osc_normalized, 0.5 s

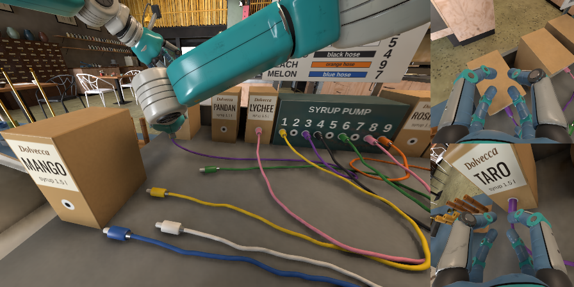R 615 55 89, 86 10 -50, -47 -22 -85, 25, tips 0 -20 123, 19 0 123, 0 19 123, -20 0 124. L 705 28 229, 54 -62 -58, -27 -77 58, 28, tips 0 20 123, 20 0 123, 0 -21 124, -21 0 123. Base. Head -9 28. Camera 167 -14 246, 88 -14 -46, -15 -99 0

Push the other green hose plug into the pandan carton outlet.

[-0.057, -0.016, 0.127, -0.039, 0.022, 0.135, 0.48, 0.000, -0.024, 0.000, 0.024, 0.000, 0.000, 0.000, 0.025, 0.002, -0.020, 0.000, -0.006, -0.002, -0.001, 0.000, 0.000, 0.000, 0.000, 0.58, 0.000, 0.000, 0.000, 0.000, 0.000, 0.000, 0.000, 0.000, 0.000, 0.000, 0.000, 0.000, 0.000, 0.000, 0.000, 0.000, 0.000]
